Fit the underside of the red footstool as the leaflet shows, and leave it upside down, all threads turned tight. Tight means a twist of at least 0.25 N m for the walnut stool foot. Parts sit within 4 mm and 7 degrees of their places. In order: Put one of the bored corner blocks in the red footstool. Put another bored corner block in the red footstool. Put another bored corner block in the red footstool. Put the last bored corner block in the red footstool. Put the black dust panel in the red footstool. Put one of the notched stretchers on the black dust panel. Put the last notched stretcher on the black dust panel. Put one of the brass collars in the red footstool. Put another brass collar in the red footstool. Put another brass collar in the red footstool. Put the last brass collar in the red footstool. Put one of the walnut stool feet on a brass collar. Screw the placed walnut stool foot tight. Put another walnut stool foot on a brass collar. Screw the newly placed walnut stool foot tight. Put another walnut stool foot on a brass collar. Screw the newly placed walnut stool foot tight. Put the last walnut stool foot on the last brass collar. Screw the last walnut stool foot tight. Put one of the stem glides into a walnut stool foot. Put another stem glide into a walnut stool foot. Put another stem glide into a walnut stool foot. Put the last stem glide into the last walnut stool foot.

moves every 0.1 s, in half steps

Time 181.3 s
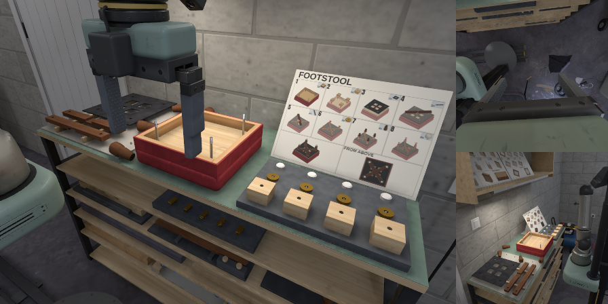C530 R473535322500600500587500451110e394449357

R500500500500500500466
R515502507
R535506519
R556520531
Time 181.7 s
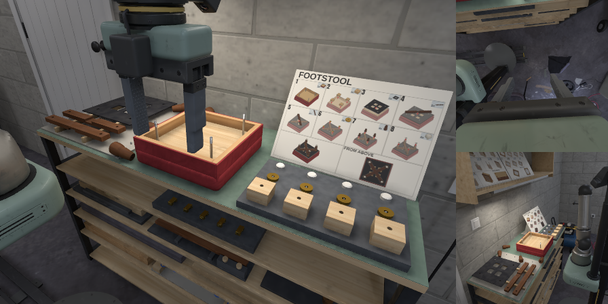C530 R478537325500600500587500451076e398449358

R568536538
R576546542
R580548541
R578548541
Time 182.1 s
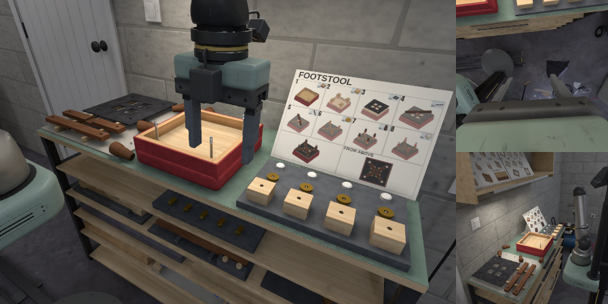C530 R495547334499600500587500451076e414455362

R577548542
R577548542
R578548541
R578548541
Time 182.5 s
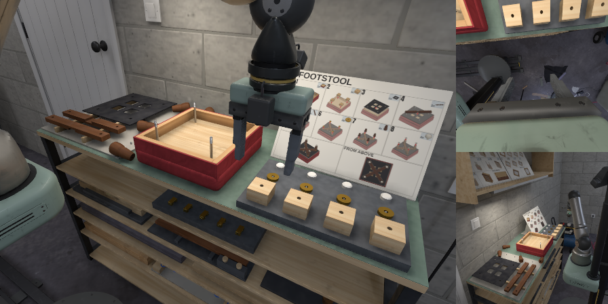C530 R513557343499600500587500451076e430465365

R577548542
R577548542
R578548541
R578548541
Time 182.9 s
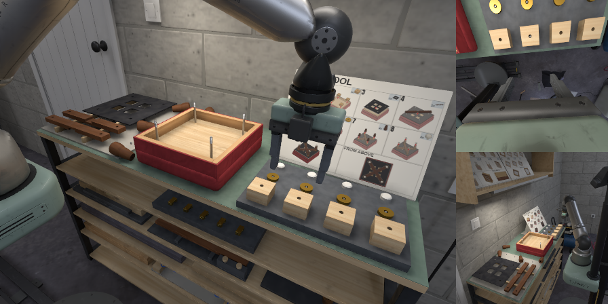C530 R528567351499600500587500451076e445479368

R578546541
R576546540
R576546540
R564540534
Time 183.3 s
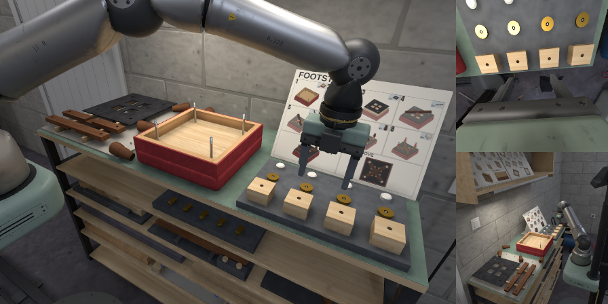C530 R547579361499600500587501451076e458499369

R546530524
R527514513
R511506505
hold
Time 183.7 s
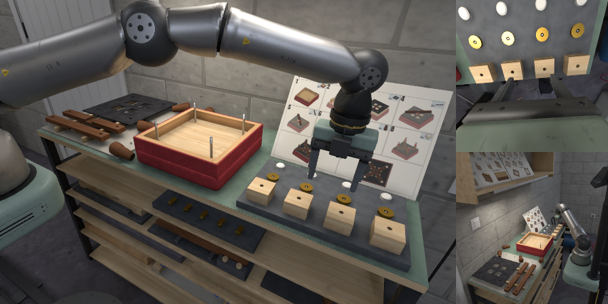C530 R552582364500600500587500451076e463511368

R500500500
hold
hold
B500495500
B500483500
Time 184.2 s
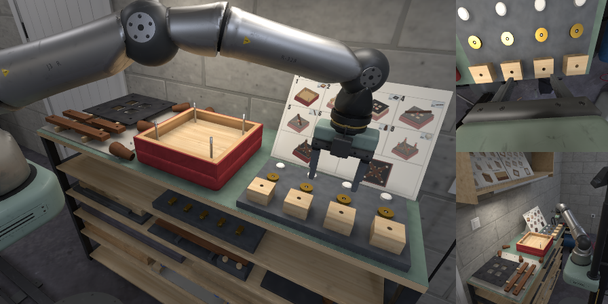C530 R553581363500600500587500451076e463510368

B500467500
B500455500
B500449500
B501449500
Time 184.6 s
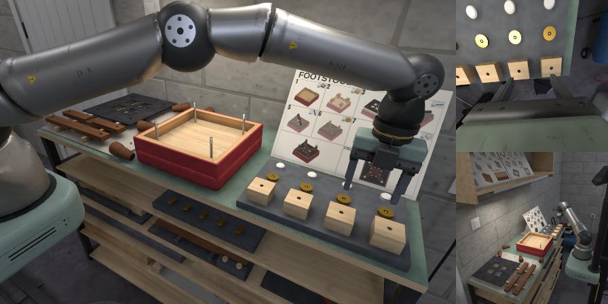C530 R571582353500600500587500451076e479510359

B501456500
B500469500
B500486500
hold
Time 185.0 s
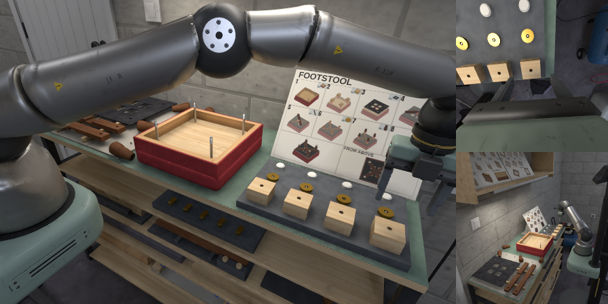C530 R582582348500600500587500451076e492511352

hold
hold
hold
hold
R499528497
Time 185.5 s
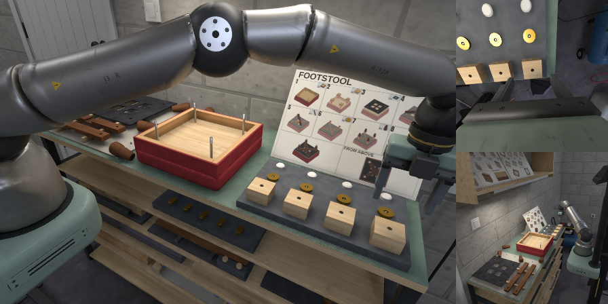C530 R581582348500600500587500451076e491510353

R499556497
R499566497500498500500
R500560496
R499548497
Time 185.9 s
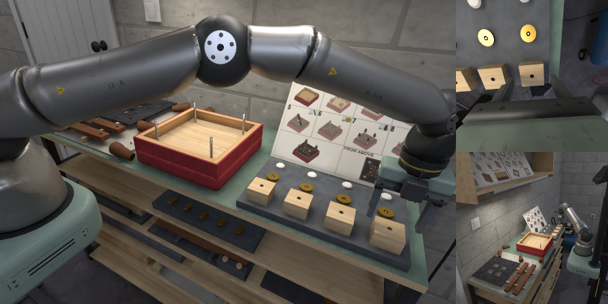C530 R581595347500600500588500452076e493515353

R500532500
R500514500
hold
hold
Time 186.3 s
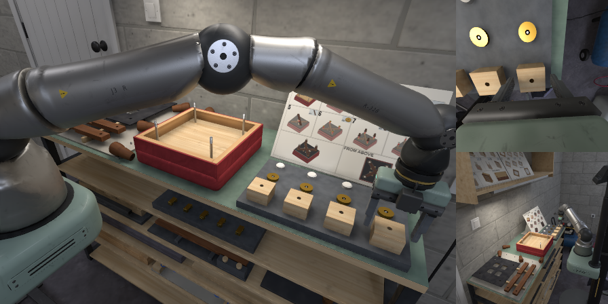C530 R581599347500600500588500452076e493517353

hold
R500500500500500500460
R500500500500500500460
R500500500500500500460
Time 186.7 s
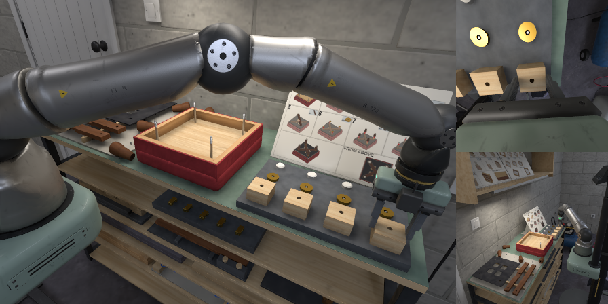C530 R581599347500600500588500452055e493517353

R500500500500500500490
R497482501500500500490
R495450502500500500490
R482428511
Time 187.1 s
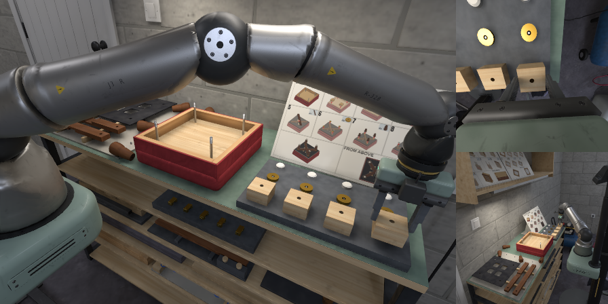C530 R580592347500600500587500452055e492513353

R459426527
R437440541
R420460549
R415474551
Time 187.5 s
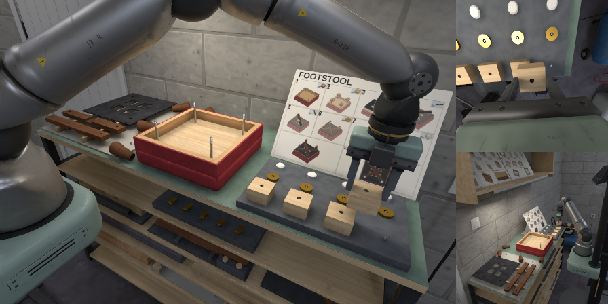C530 R567581356501600500587499452055e482492360

R416478554
R415478555e437436537
R413476554
R414476553499502502500
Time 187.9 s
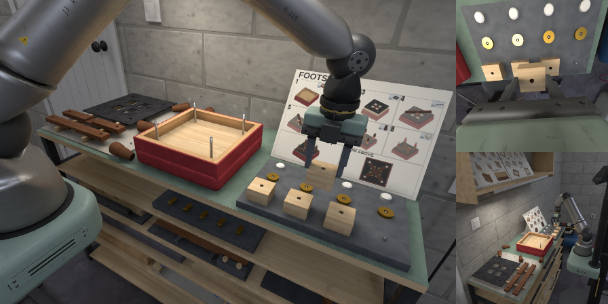C530 R546576369501600500587499451055e467477368

R416476554
R415478555
R414478553
R416478554
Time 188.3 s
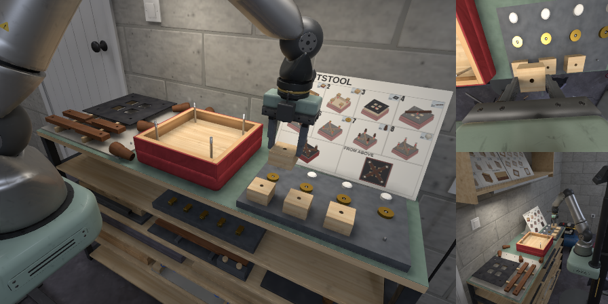C530 R527571381500600500587500451055e452465371

R416476554
R416476554
R416478554500502500500
R416478554
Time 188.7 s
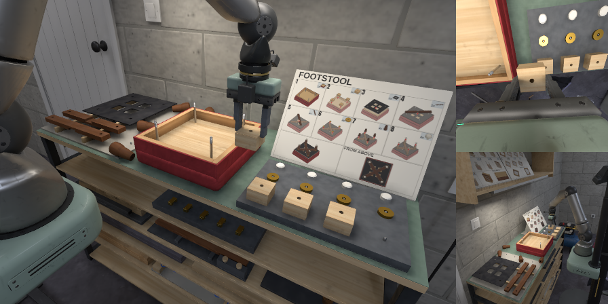C530 R508566394501600500587499450055e437458371

R414476553
R417480552
R418486553
R434500542501500503500
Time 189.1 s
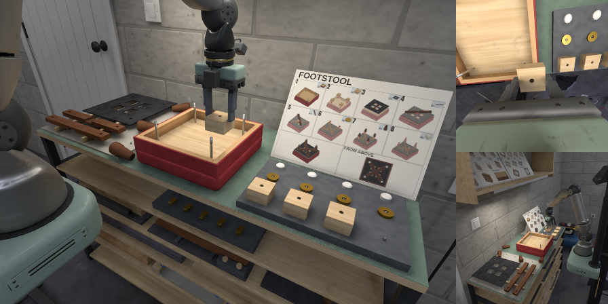C530 R489562405501600500587499450055e425453368

R463522523
R487530509
hold
hold
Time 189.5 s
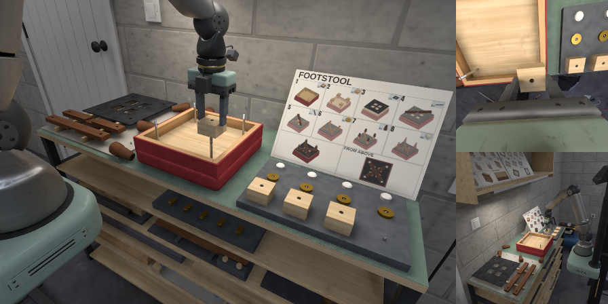C530 R486566407500600500587500450055e425453370

hold
hold
R496512498
R495522497
R496524498
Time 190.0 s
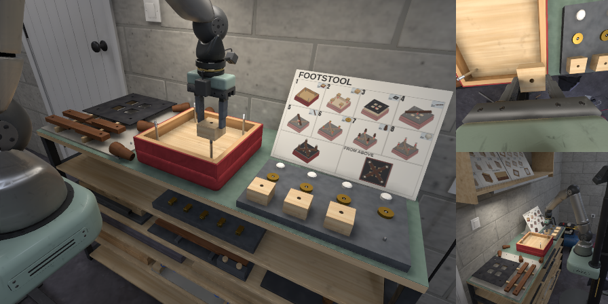C530 R485569407500600500587500450055e425453370

R498524499
R500540500
R502556501
R500560500
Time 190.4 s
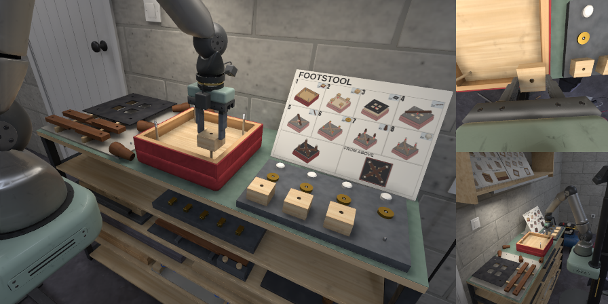C530 R485578407500600500587500450055e429456375

R498554499
R500542500
R500528500
R500512500
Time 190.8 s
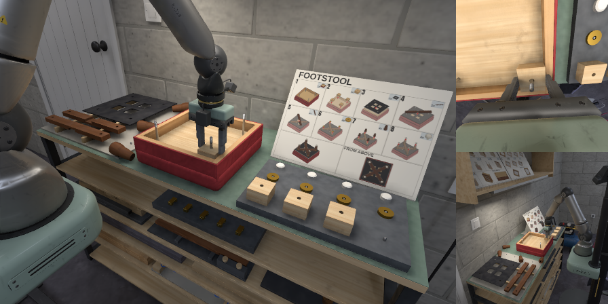C530 R485588407500600500587500450055e434460379

R500502500
hold
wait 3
R500500500500500500521
hold
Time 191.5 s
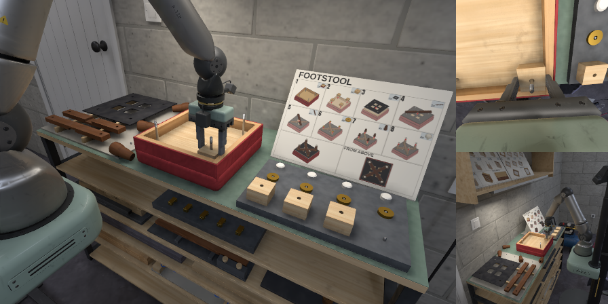C530 R485588407500600500587500450057e434460379

hold
hold
R500482500
R503450499
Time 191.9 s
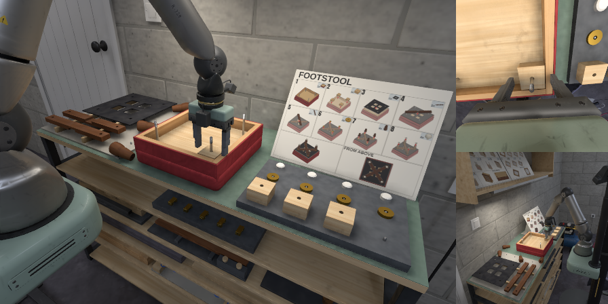C530 R485586407500600500587500450076e433459379

R517432488
R541436473e488484474
R565460460
R578490450
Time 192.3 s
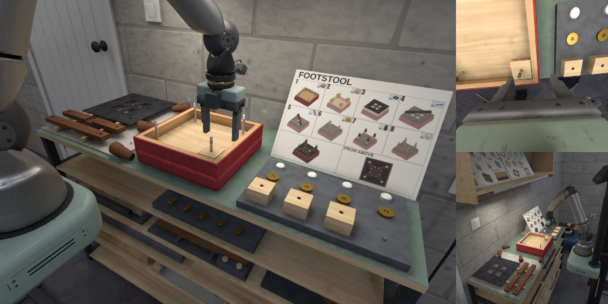C530 R494573402500600500587500450076e431456373

R585508445
R587512446
R585514445
R585514445
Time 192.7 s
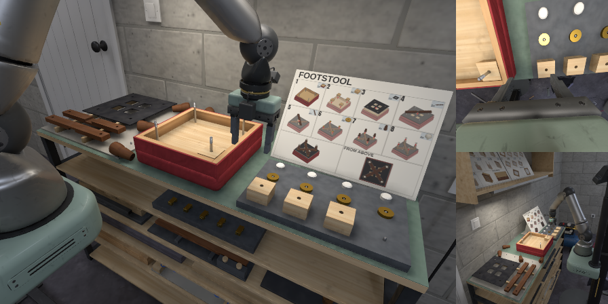C530 R513576389499600500587501450076e444461373

R585514445
R585514445499498497500
R584514446
R584512446
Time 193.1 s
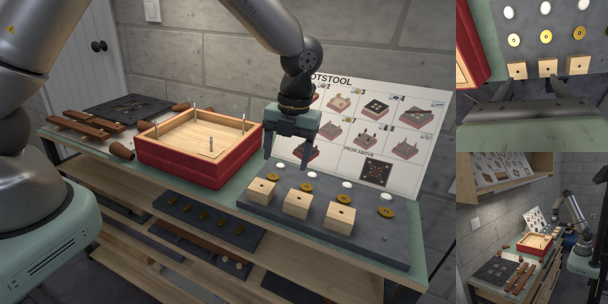C530 R532579377500600500587500451076e458469370

R587512446
R587514446
R584518446
R579522448
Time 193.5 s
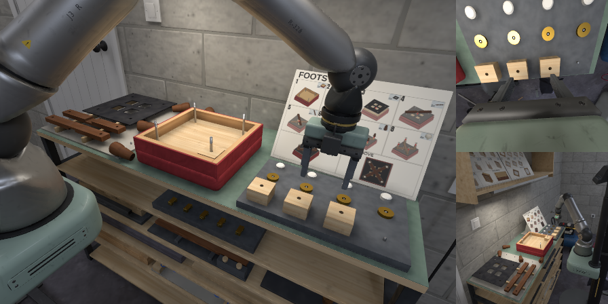C530 R551582364500600500587500451076e472480365

R561528460e547554484
R534536478e531540495
R512532492e516522499
Re504506500
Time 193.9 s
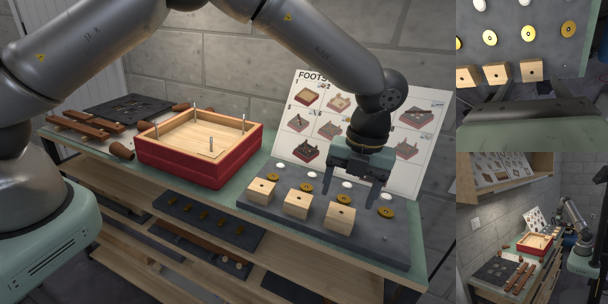C530 R560589358500600500587500451076e479489363

R500504500
hold
hold
R499524502500498500500
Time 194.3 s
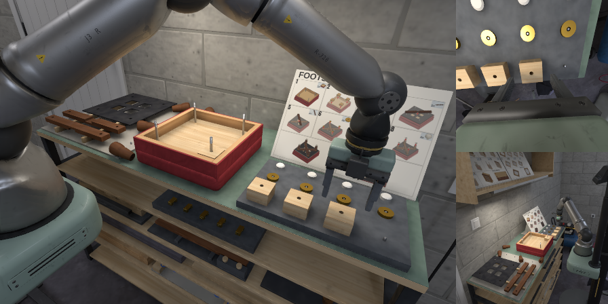C530 R560589358500600500587500451076e479490363

R499548502
R500548500
R498530499
R499514502
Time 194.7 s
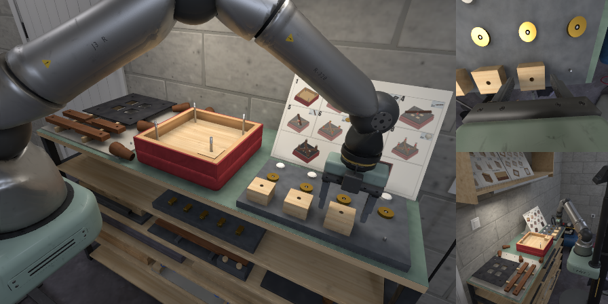C530 R560598358500600500588500452076e482494363

hold
R500500500
hold
R500500500500500500460
R500500500500500500460
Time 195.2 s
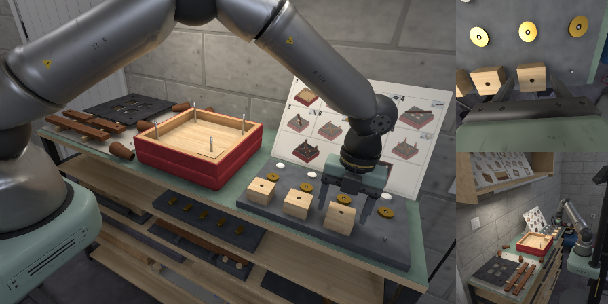C530 R560599359500600500588500452074e482494363

R500500500500500500460
R500500500500500500490
R499494502500500500490
R498466504500500500490
